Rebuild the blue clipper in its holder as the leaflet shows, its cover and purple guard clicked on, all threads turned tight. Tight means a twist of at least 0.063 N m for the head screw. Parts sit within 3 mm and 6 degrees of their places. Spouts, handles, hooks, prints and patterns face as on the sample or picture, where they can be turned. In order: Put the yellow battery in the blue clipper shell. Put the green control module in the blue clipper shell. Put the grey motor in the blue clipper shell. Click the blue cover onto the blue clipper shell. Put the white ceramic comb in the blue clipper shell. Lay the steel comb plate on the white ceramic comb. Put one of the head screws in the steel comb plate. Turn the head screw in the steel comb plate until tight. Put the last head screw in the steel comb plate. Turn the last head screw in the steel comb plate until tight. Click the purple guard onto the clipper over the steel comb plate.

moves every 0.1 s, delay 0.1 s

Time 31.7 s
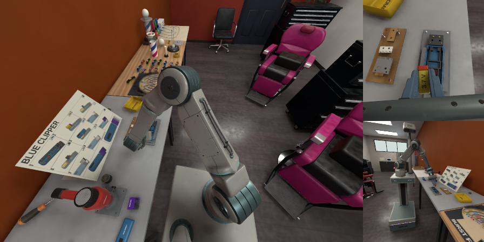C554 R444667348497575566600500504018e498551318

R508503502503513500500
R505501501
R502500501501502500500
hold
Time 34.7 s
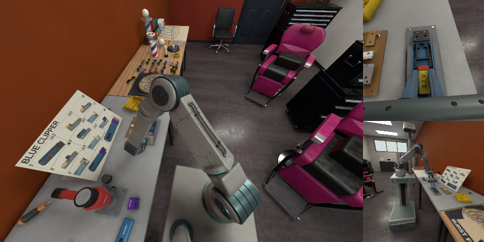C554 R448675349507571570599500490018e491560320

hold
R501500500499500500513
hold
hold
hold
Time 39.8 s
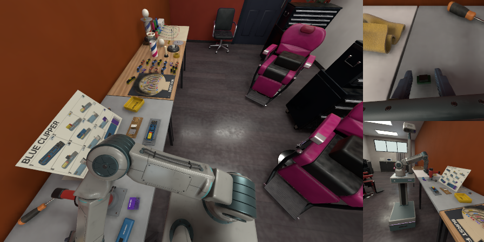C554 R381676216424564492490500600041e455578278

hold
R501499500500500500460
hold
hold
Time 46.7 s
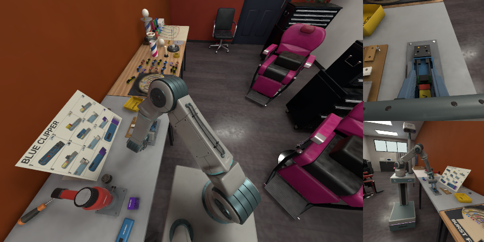C554 R449673358508564576599500489027e489561320

R507486503
R520477511
R533471521
R545468528
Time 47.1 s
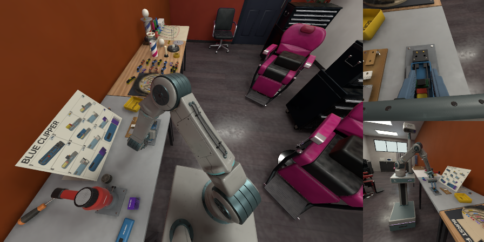C554 R452669360508564576599500489027e493557320

R549466530
R549467530
R546468528
R537475522
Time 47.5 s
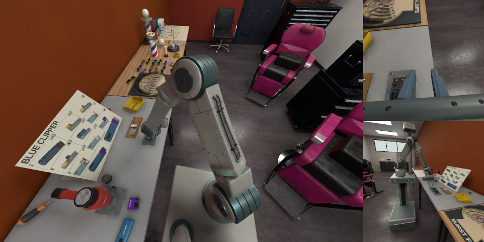C554 R470656371508564576599500489027e510543317

R526482516
R513491509
R505496504
hold
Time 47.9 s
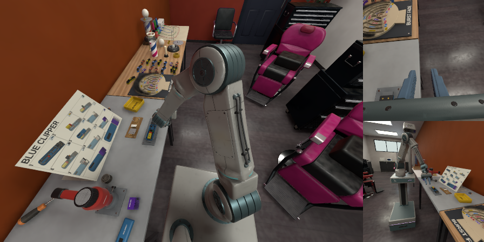C554 R481648378508564576599500489027e519537313

hold
B501500500
B507500500
B515500500
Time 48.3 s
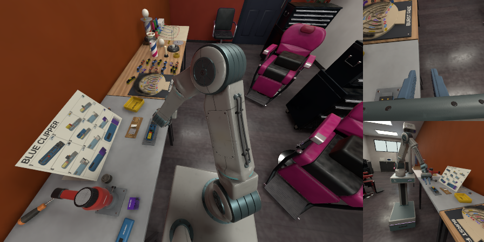C554 R481648378508564576599500489027e519536313

B526500500
B535500500
B544500500
B552500500
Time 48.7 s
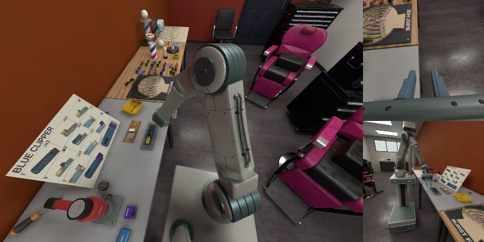C554 R481648378508564576599500489027e519536311

B559500500
B565500500
B569500499
B573500499
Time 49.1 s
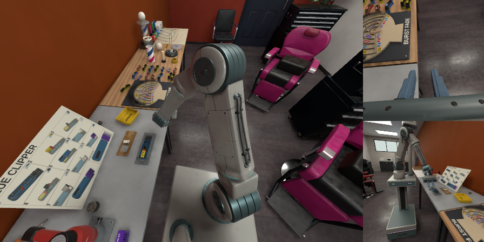C554 R481648378508564576599500489027e519536310

B575500500
B576500500
R500500500500499500500 B575500500
B574500500
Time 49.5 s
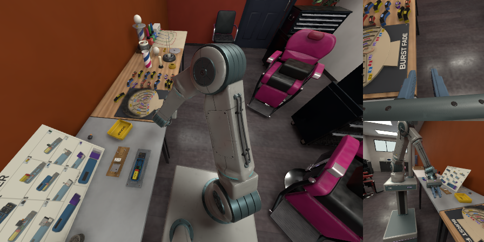C554 R481648378508564576599500489027e519536309

B571500500
B567500500
B561500500
B555500500
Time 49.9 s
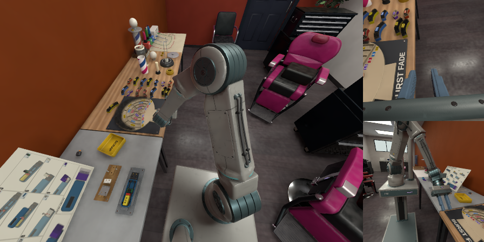C554 R481648378508564576599500490027e519536310

B548500500
B540500500
B530500500
B520500500
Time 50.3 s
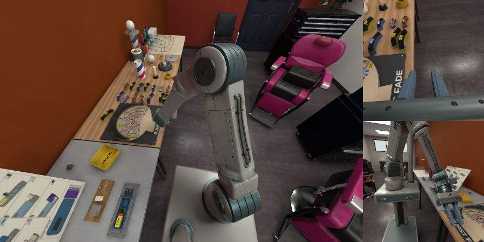C554 R481648378508564576599500490027e519536311

B511500500
B504500502
B500500509
B499500520
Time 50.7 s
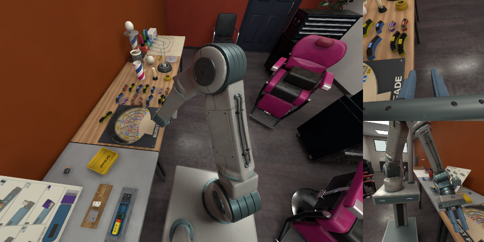C554 R481648378508564576599500490027e520536313

B499500533
R499500499 B500500543
B500500552
B501500560
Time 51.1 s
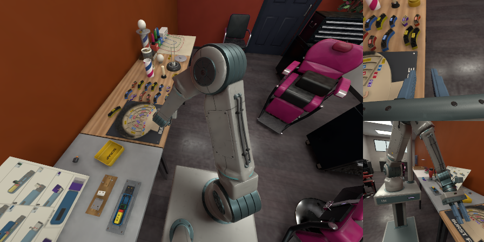C554 R481648378508564576599500490027e519536313

B500500567
R499500500 B500500573
B500500579
B500500584
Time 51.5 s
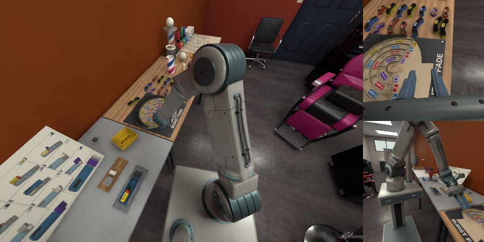C554 R481648378508564576599500490027e521536313

B500500588
B500500589
R500499499 B500500589
B500500588
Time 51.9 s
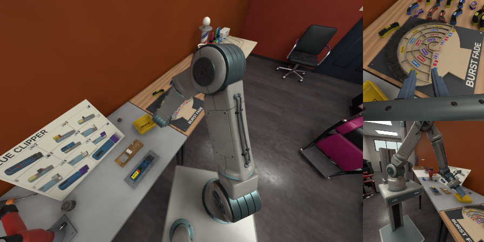C554 R481648378508564576599500490027e521537314

B500500586
B500500583
B500500578
B500500571
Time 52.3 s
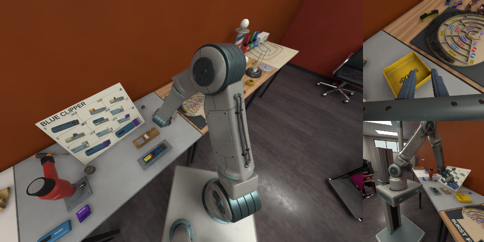C554 R481648378508564576599500490027e521536313

B500500564
R501500501 B500500555
B500500547
B500500537
